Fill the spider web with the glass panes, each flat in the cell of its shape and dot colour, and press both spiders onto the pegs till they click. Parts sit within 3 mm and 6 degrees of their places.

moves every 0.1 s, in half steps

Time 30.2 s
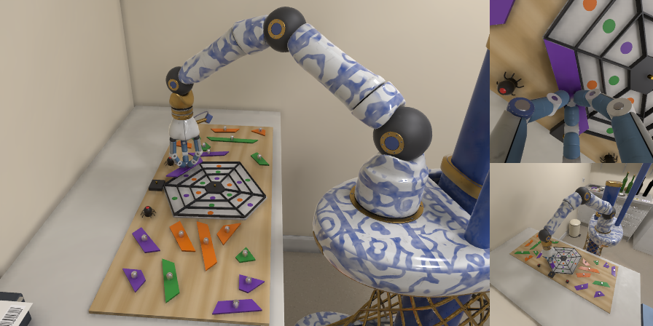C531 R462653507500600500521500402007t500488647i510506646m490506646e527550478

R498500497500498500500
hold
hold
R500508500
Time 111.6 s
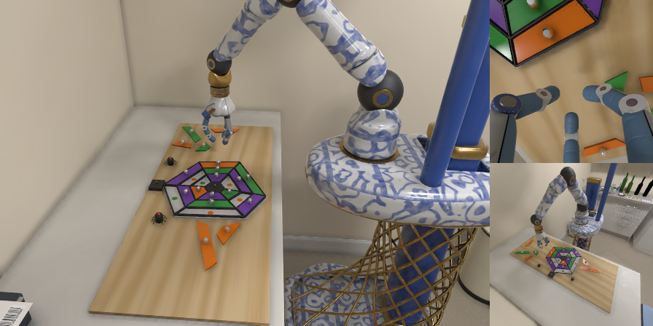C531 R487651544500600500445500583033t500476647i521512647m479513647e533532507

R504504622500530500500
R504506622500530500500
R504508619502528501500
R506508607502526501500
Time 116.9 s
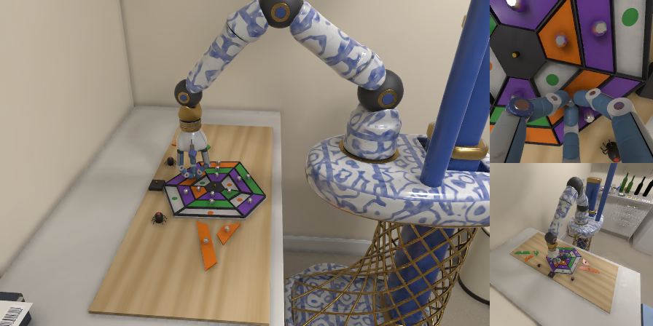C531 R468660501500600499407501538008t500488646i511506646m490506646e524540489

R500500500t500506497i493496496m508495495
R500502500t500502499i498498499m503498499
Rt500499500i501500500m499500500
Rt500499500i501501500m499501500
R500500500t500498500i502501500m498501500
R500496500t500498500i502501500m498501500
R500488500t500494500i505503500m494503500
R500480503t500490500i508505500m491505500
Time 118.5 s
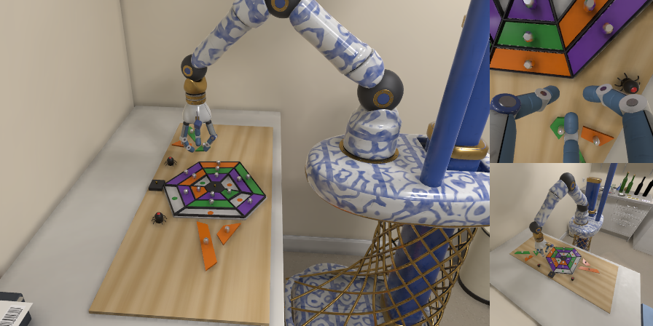C531 R470651531500600500408500538033t500476646i521512646m479512647e528537505

R507508606
R505510592
R503508559
R503504531
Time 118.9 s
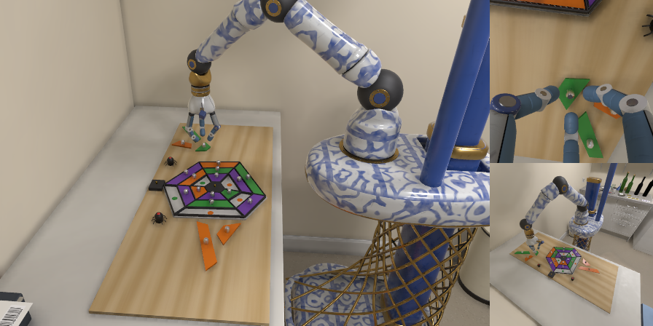C531 R471653550500600500408500539033t500476646i521512646m479512647e527542515

R501500511
R500500503
hold
hold
R500512500t500505500i496498500m504498500
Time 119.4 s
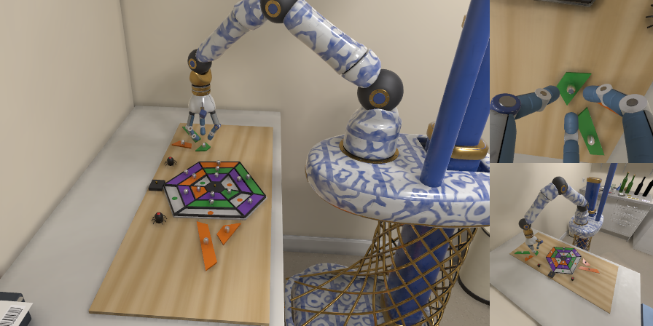C531 R471653552500600500408500539033t500476646i521512646m479512647e527543516

R500526500
R502530501t500505500i496498500m504498500
R502528501t500505500i496497500m504497500
R500520500t500505500i496497500m504497500
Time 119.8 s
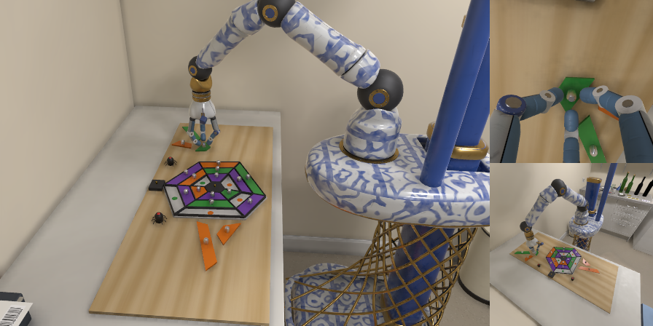C531 R472659552500600500408500539023t500481647i517510646m483510647e525546517

R500512500t500505500i496497500m504497500
Rt500505500i496498500m505498500
Rt500505500i496498500m505498500
R500500500t500505500i496498500m505498500
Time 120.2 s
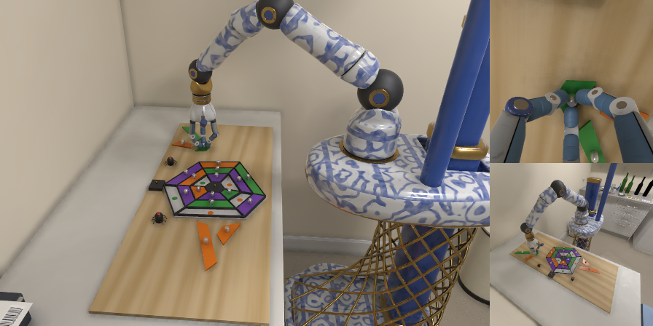C531 R472661552500600500408500539011t500487647i512507647m488507647e524547517

Rt500501500i498499500m505497500
R500498500t500502499i496498498m504498498
R500490500t500506496i492495495m508495495
R500478497t500507496
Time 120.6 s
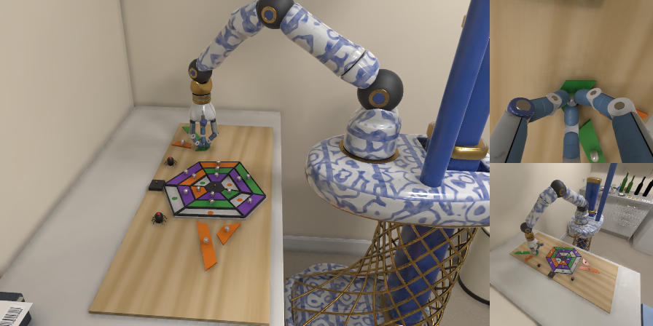C531 R472660552500600500408500539009t500488647i511507647m490506647e525546517

R502466488
R503458477500502500500
R504462444500506500500
R505472411500508500500
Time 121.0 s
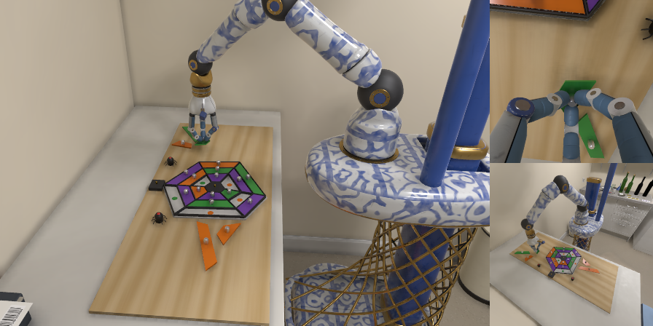C531 R472652546499600500409499541008t500489646i511506646m490506647e528540512

R507486387501510498500
R509498374500512497500e506476423
R509506371498512499500
R508508373498512499500
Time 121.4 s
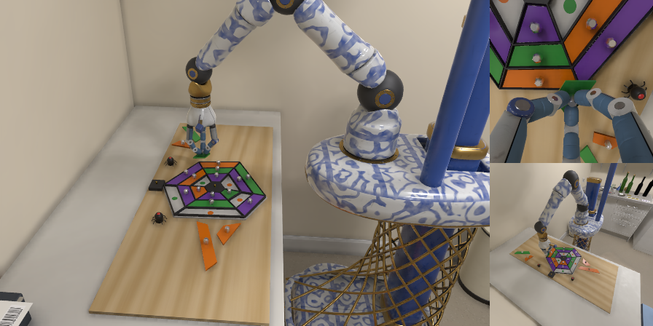C531 R474651519500600500412500548008t500489646i511506646m490506647e530534496

R508508383500510500500
R508508398500508500500
R506508433498506499500
R502506466
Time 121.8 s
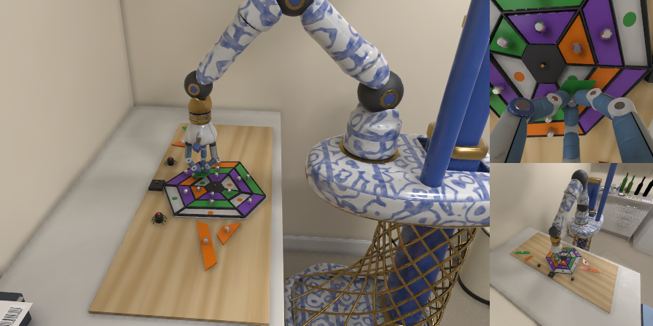C531 R475653497500600501416500554008t500489646i511506646m490506647e531533485

hold
R500500497
hold
hold
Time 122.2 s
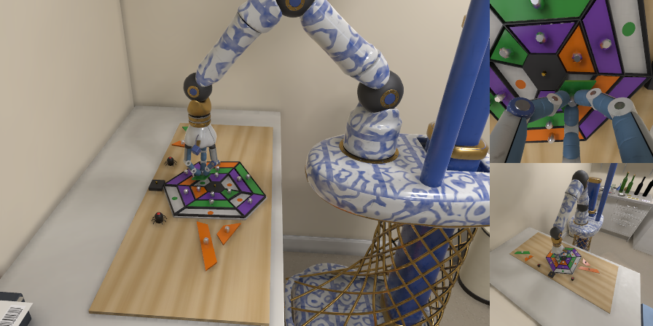C531 R475654496501600500416500554008t500489646i511506646m490506647e531533484

R500508503500504500500
R500518503500506500500
R499524502500504500500
R499522502500502500500
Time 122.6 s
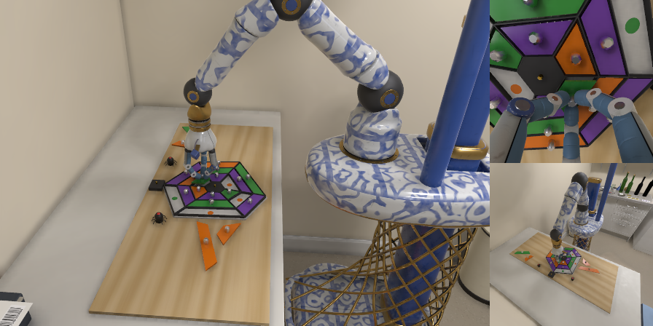C531 R475658496501600500417501556008t500489646i511506646m490506647e529535484

R502518501
R500512500
hold
hold
hold
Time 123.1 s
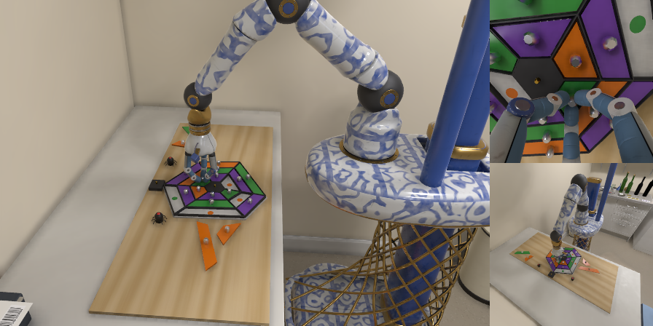C531 R475660496501600500417501556008t500489646i511506646m490506647e528536484

R500502500t500503499i496497498m504497498
Rt500501500i499500500m501500500
Rt500499500i501501500m499501500
Rt500498500i502501500m498501500
R500500500i502501500m498501500
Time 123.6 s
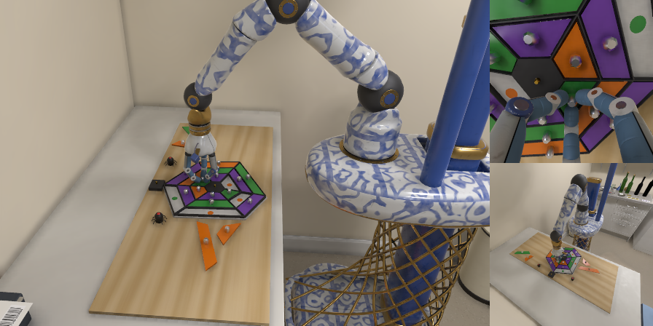C531 R475660496501600500417501556012t500487647i513507647m488507647e528537484

R500496500t500497500i503501500m497501500
R500488500t500492500i507504500m493504500
R502480501t500490500i507504500m491505500
R498470509i506504500
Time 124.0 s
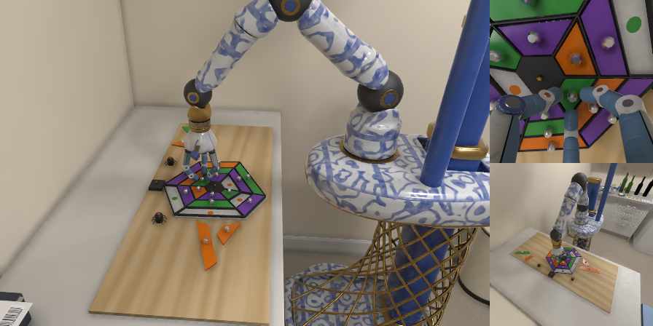C531 R475657496501600500417501556027t500478647i519511647m481511647e529535484

R492464522
R483468550500496500500
R471476577500492500500t500499500
R463488596500490500500
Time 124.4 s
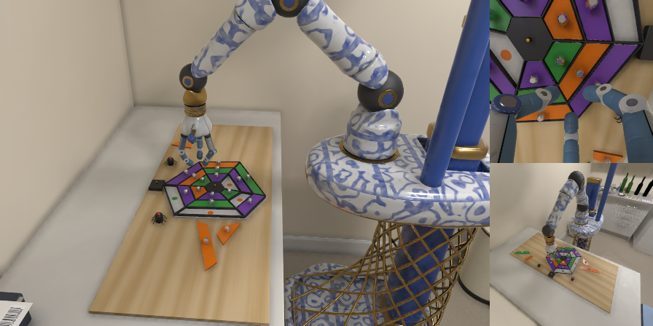C531 R470651509501600500415500553033t500476647i521512647m478512647e529534490

R460496607500488500500
R459502611500488500500
R461504612502490501500
R461506612500490503500
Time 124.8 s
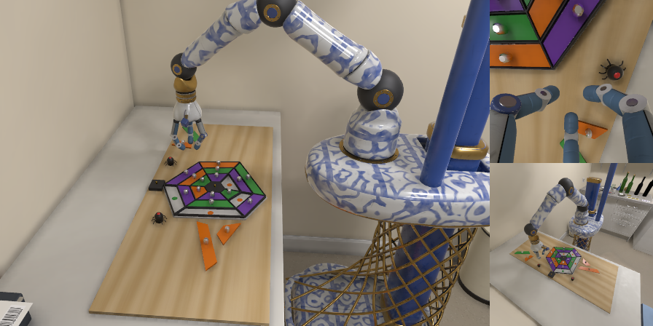C531 R462651534501600500411501546033t500475647i521512647m478512647e524542503

R460508609500490503500
R462510601502490501500
R468510584502490501500
R480506556
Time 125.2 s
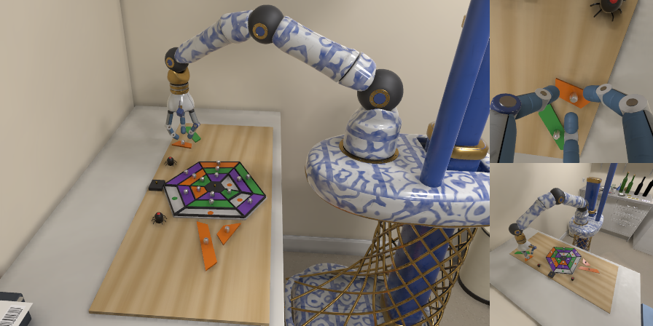C531 R454653554501600500408501539033t500475647i521512647m478512647e519556517

R489504530
R495502509
hold
R500500500500498500500
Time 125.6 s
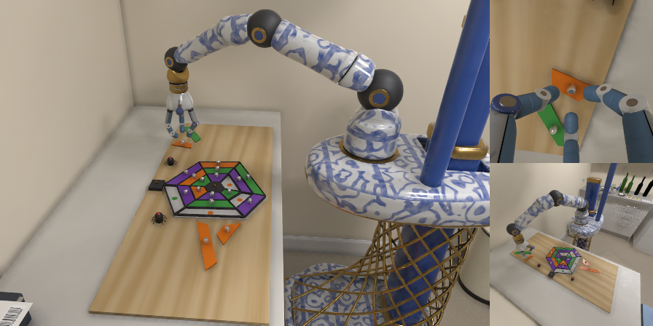C531 R453653557500600500408500539033t500475647i521512647m478512647e519559519

hold
hold
R501512498t500503500i497499500m504498500
R503524500t500505500i496497500m505497500
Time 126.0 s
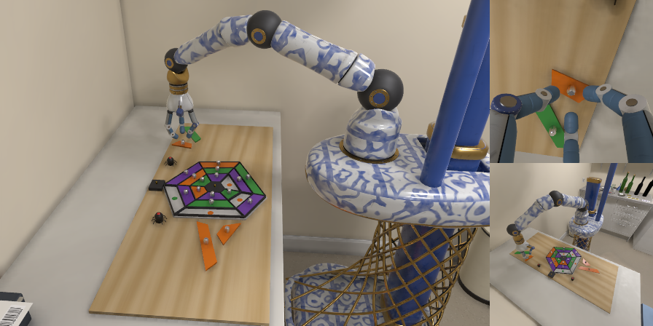C531 R453655557500600500408500538031t500477647i520512647m480512647e518560520

R502530501t500505500i496497500m505497500
R500528500t500505500i495497500m506497500
R500520500t500505500i495498500m506497500
R500512500t500505500i495498500m506497500
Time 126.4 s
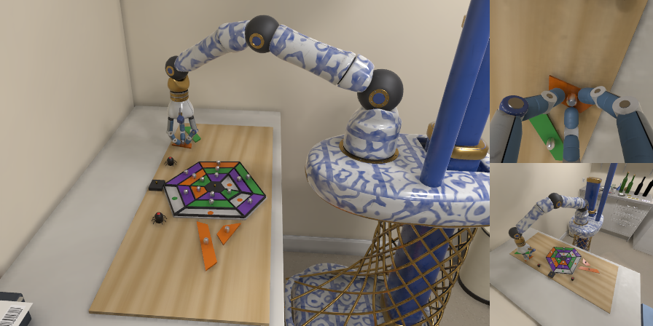C531 R453661557500600500408500538017t500483647i515509647m486508647e517563520

Rt500505500i495497500m506497499
Rt500505500i495497500m506497499
R500500500t500505500i495497500m506497500
Rt500501499i498499499m502499499
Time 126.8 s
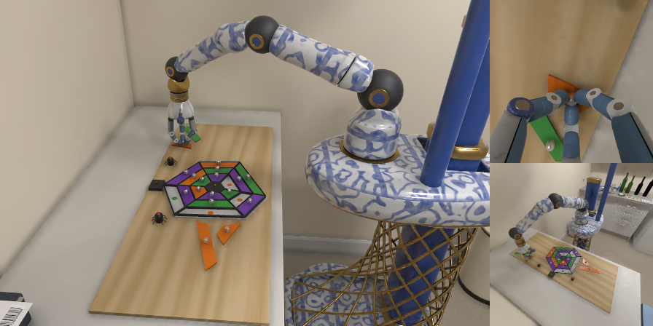C531 R453661557500600500408500538009t500487648i512507648m490506648e517563520

R502498501t500504497i494496496m506496496
R502490501t500508495i490494493m510494493
R501478498t500509496i488493493m512493493
R505464491500496500500t500509496m511494493
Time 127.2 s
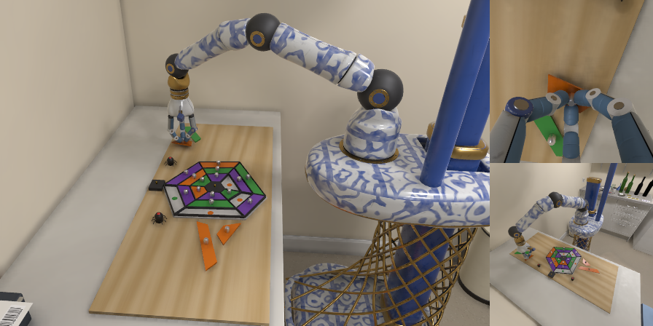C531 R454658556500600500407500538007t500488646i511506646m491505647e518562520

R512458479500492500500i489494494
R528462453500480500500
R543472427500466500500
R557484407500458500500
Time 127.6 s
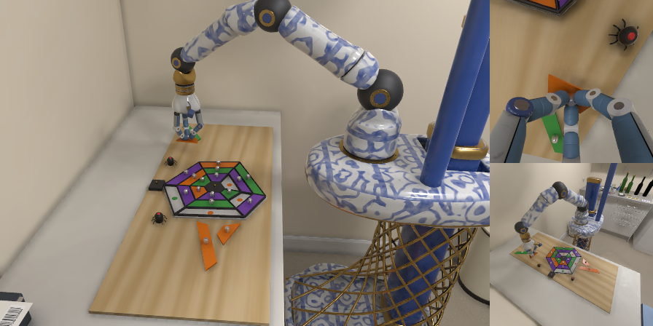C531 R461651544499600501402499519007t500488646i511506646m491505646e523548514

R563494397500454497500
R564498392500452497500
R564500392498452499500e536446452
R567500392498452499500
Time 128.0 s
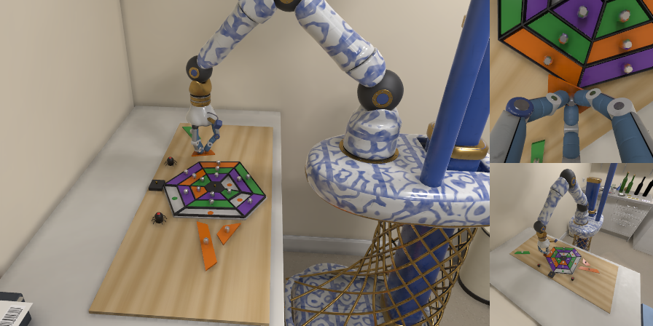C531 R475651521499600501401499483007t500488646i511506646m491505646e531533504

R567500392500452497500
R563500394500452497500
R563502394500452497500
R563506394498452499500
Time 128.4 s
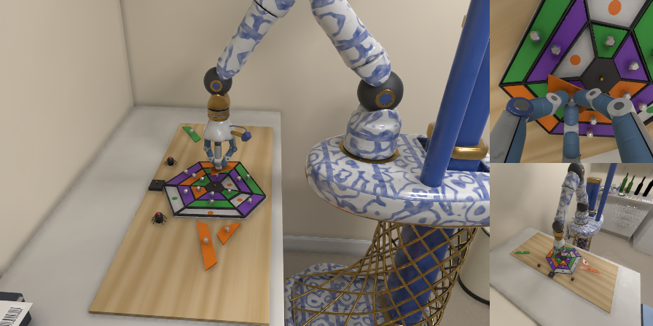C531 R489651497499600501414500449007t500488646i511506646m491505646e539525494

R564508395498452499500
R558508406500456497500
R548508418498464499500
R531508446498476499500
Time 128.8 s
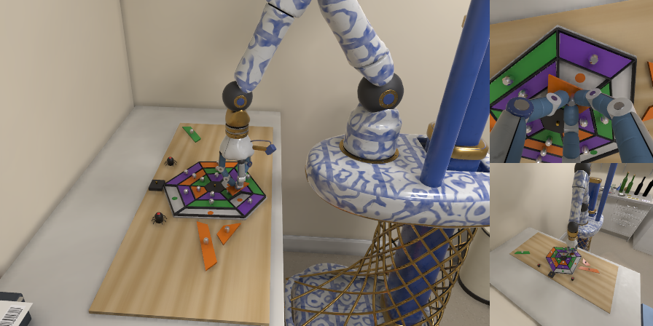C531 R501653477499600501434500425007t500488646i511506646m491505646e544522486

R517504473500486500500
R506502489
R503500497498500499500
hold
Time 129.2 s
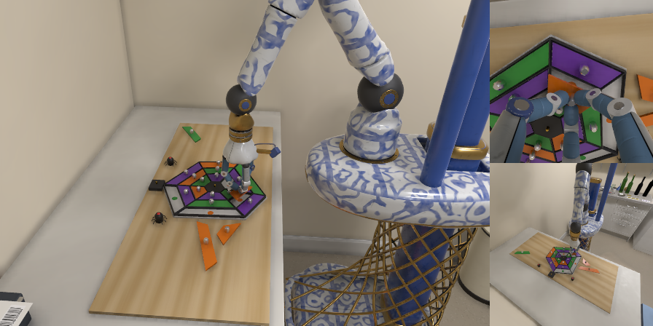C531 R502653475499600501437500423007t500488646i511506646m491505646e544521485

hold
R499510502m511495494
R499520502
R499524502502500501500
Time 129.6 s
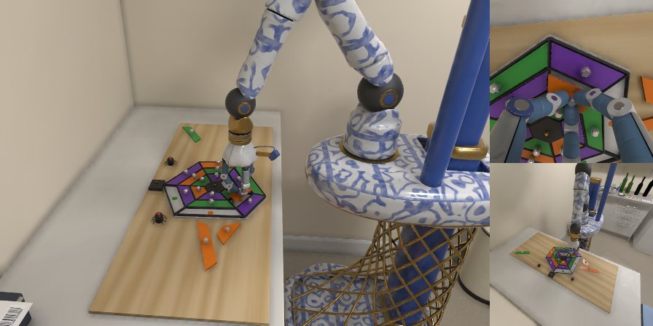C531 R502656475500600501437500423007t500488646i511506646m491505646e542523485

R500522500
R500516500
R500512500
R500506500
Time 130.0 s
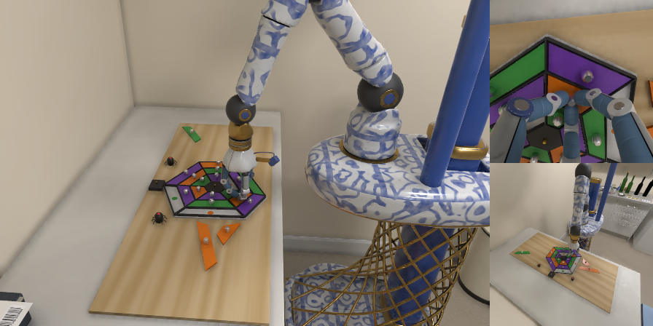C531 R502660475499600501437500423007t500488646i511506646m491505646e540525483

hold
hold
R502502501t500506497i492495495m508496496
Rt500502499i497498499m503499499
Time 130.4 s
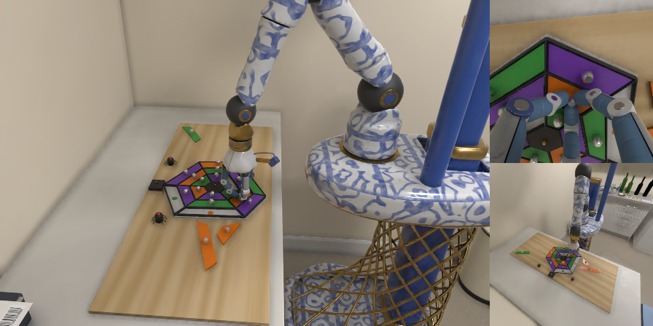C531 R502660475499600501437500423008t500488646i511506646m491505646e539525483

Rt500499500i501500500m499500500
Rt500498500i501501500m499501500
R500500500t500498500i502501500m499501500
R500496500t500498500i502501500m498501500
R500488500t500495500i505503500m494503500
R501480498t500490500i508505500m490506500
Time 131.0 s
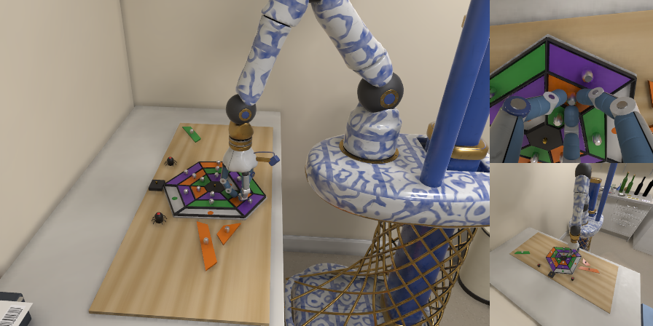C531 R502659475499600501437500423015t500484646i514508647m488507647e540525484

R499470492i507504500
R495464481
R490468456
R484480428498502499500
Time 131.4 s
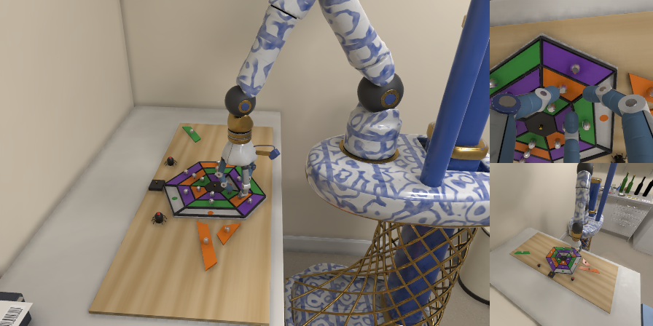C531 R501652470499600501437500423032t500476646i521512647m479512647e545521482

R479494408
R478504400500502500500
R479508406500502500500
R481510418
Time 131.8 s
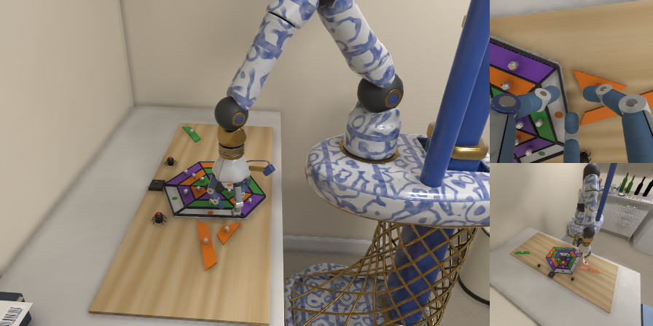C531 R496652449500600501435501424033t500475646i521512647m479512647e542526472

R489508447
R494504472
R499502489
hold
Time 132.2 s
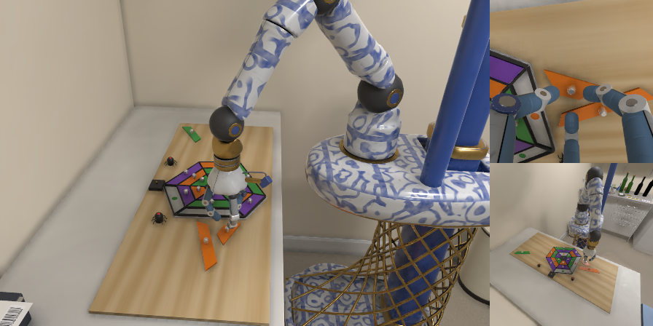C531 R495654441500600501435500424033t500475646i521512647m479513647e540529467

hold
hold
R500510503t500505500i495497500m505497500
R500524503
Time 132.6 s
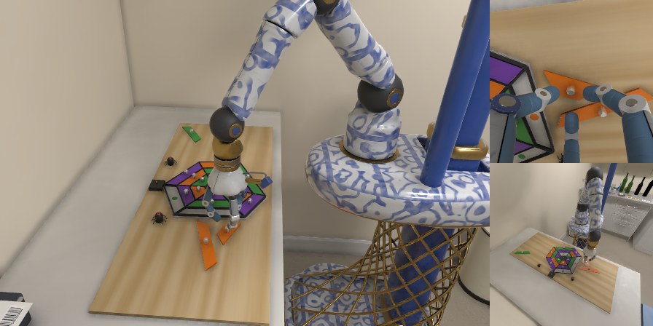C531 R495654441500600501435500424031t500476646i520512647m480512647e540529467

R500530503m505497500
R499528502t500505500i495497499m505497499
R499520502i495497499m505497499
R500512500t500504500i496497500m505497500
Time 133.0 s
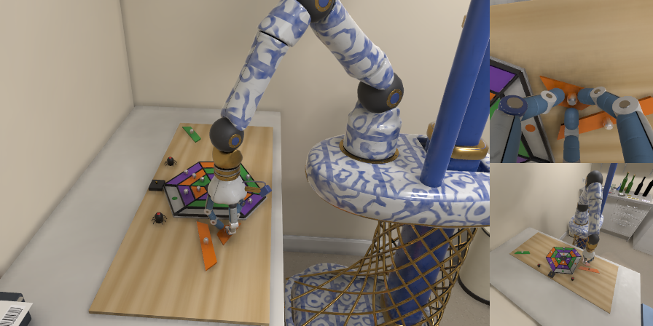C531 R495660442500600501435500424017t500483646i514508646m486509646e537532466

Rt500505500i496498500m504497500
Ri496498500m504497500
Rt500505500i496498500m500499500
Rt500505500i500500499
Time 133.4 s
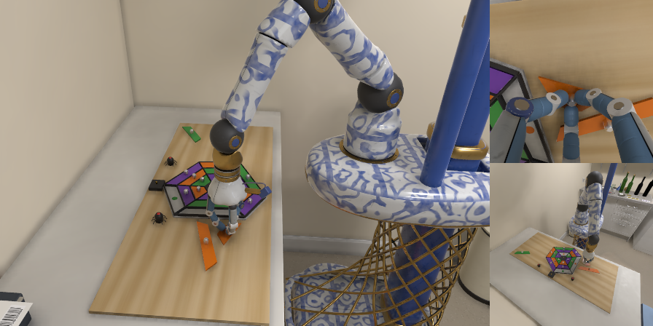C531 R495661442500600501435500424010t500488647i511507647m488507647e537532466

Rt500502499i497498498m505498498
R500490500t500504497i492495495m510495495
R500478503t500504496i491494495m511494494
R500466510500496500500t500505497m509495495
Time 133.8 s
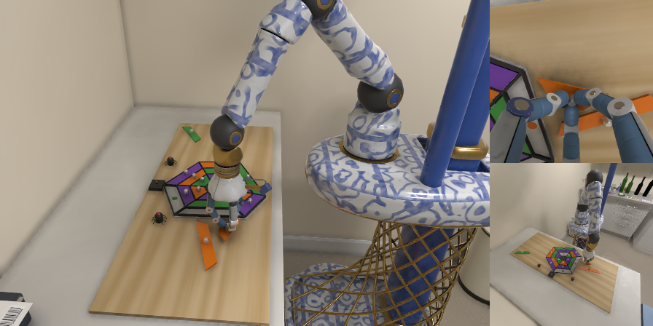C531 R495658442500600501436500424008t500488646i511505646m490506646e538531466

R501458521500490500500i491496496
R500462551500476500500
R500472582501460498500
R500488605501450498500t500507497i490496495m509495495
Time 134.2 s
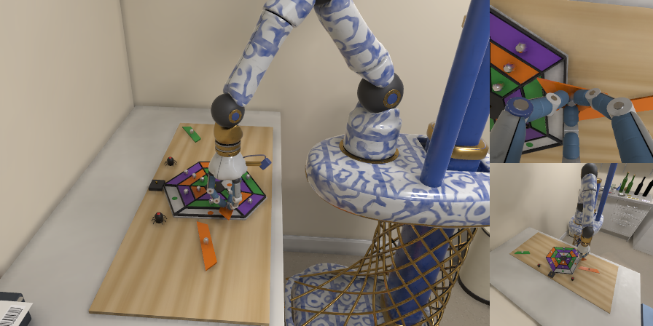C531 R495651456499600501455500411008t500488646i511505646m490506646e541525476

R499500615500444500500i489496494m510495494
R500504621500442500500t500508496i488495494m511494494
R500508618500442500500
R501508607500448500500
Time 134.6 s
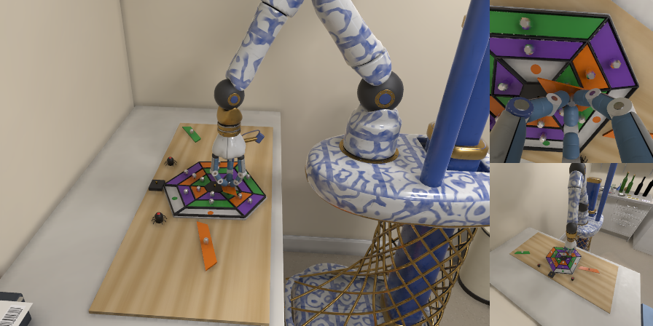C531 R495652482499600500496500400008t500488646i511506646m490505646e541523493

R500508592501454498500
R501506562503470500500
R500504531502484501500
R500502510
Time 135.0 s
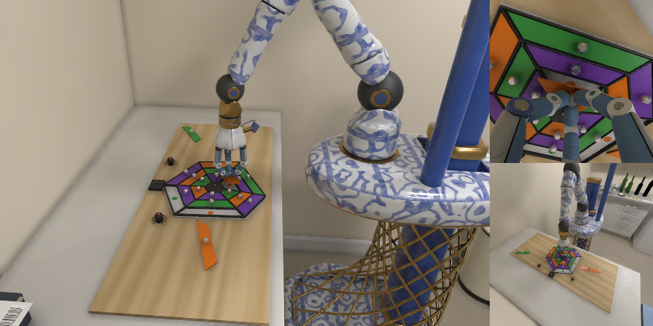C531 R495653494498600500516501401007t500488646i511506646m490505646e541524503

hold
R500500500
hold
R500500500
R500508500500504500500
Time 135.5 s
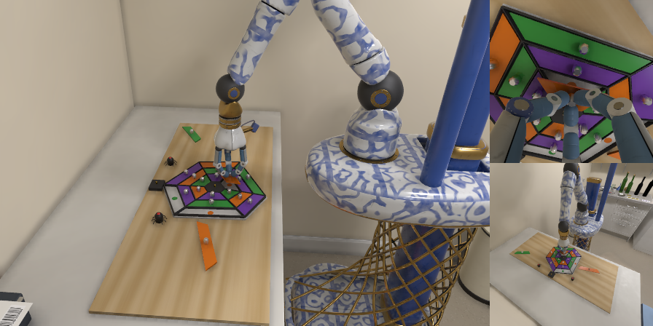C531 R495654494498600501516501401007t500488646i511506646m490505646e541524503

R500518500500506500500
R500524500500506500500
R500522500
R500518500
